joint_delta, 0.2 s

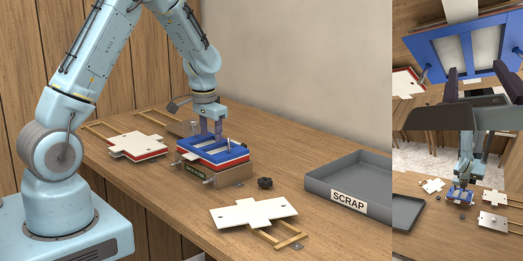R joints 0 31 13 113 -22 43 9, 515 80 116, 0 0 -100, 1 -100 0, 53. Torso joints 523. Base. Camera -273 -1059 634, 52 78 -35, 82 -57 -5

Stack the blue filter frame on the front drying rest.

R507501499496495499497500 T499
